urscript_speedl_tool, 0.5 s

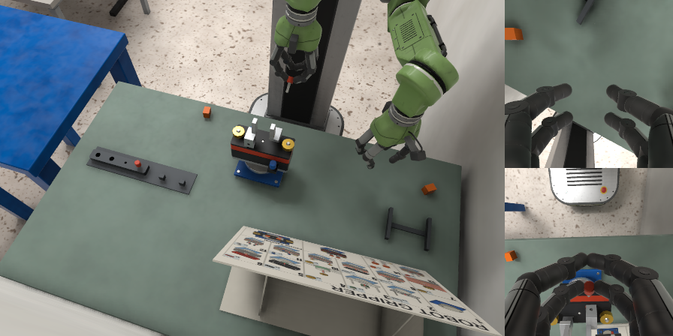R 91 608 589, 0 100 1, 95 0 -30, 0, tips 19 -7 144, 18 5 143, -18 12 145, -18 -12 146. L 287 694 414, 0 100 0, -96 0 -26, 38, tips 18 27 147, 18 -27 146, -18 -27 147, -18 27 147. Base. Camera 1603, 0 88 48, 100 1 0

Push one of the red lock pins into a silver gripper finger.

speedl(in_tool([-0.023, -0.001, 0.052, 0.01, -0.27, 0.00]), a=5) # right
rq_move(255) # right
set_thumb([0.000, 0.000, 0.000]) # right
set_index([0.000, 0.000, 0.000]) # right
set_middle([0.000, 0.000, 0.000]) # right
set_ring([0.000, 0.000, 0.000]) # right
speedl(in_tool([-0.001, -0.001, 0.000, 0.00, 0.00, 0.00]), a=5) # left
rq_move(179) # left
set_thumb([0.000, 0.000, 0.000]) # left
set_index([0.000, 0.000, 0.000]) # left
set_middle([0.000, 0.000, 0.000]) # left
set_ring([0.000, 0.000, 0.000]) # left
set_base([0.001, 0.000, 0.000])
